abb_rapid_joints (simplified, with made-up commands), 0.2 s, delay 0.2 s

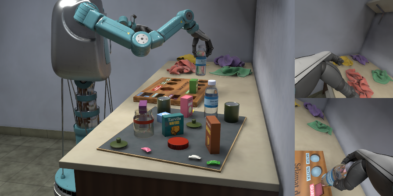R joints 64 22 -36 80 37 -83 17, 637 -177 205, -1 0 -100, 97 23 -1, 47, tips 16 13 124, 24 75 125, 7 75 125. L joints -25 46 38 138 33 -58 97, 429 430 247, 71 -41 -57, -50 -86 0, 96, tips 15 12 123, 21 -106 124, 4 -106 125. Torso joints 323. Base. Camera 245 -1906 484, 6 96 -28, 100 -7 -2
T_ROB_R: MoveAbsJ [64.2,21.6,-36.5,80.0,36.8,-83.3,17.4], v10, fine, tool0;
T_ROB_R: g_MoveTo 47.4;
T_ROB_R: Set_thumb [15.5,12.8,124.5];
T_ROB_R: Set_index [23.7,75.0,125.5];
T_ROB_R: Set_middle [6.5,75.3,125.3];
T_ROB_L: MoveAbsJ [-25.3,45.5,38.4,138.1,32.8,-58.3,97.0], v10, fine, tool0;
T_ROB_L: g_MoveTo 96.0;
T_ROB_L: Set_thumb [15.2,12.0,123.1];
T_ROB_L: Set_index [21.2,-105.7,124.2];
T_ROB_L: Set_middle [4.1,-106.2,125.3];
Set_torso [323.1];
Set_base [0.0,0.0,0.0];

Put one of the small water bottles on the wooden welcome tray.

T_ROB_R: MoveAbsJ [68.4,6.9,-41.8,62.3,28.7,-74.7,21.0], v400, fine, tool0;
T_ROB_R: g_MoveTo 33.0;
T_ROB_R: Set_thumb [16.4,29.7,122.4];
T_ROB_R: Set_index [22.7,66.8,124.2];
T_ROB_R: Set_middle [6.4,67.1,123.3];
T_ROB_L: MoveAbsJ [-25.4,45.5,38.4,138.1,32.9,-58.2,96.9], v10, fine, tool0;
